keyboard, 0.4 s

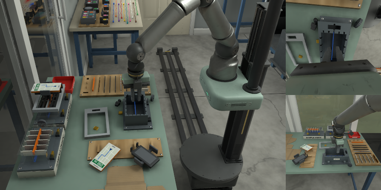R -25 741 1008, -1 100 0, 97 1 23, 16. Base. Camera 1674, 1 58 81, 100 -1 0

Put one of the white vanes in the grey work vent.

> d7 r13 w59 q31
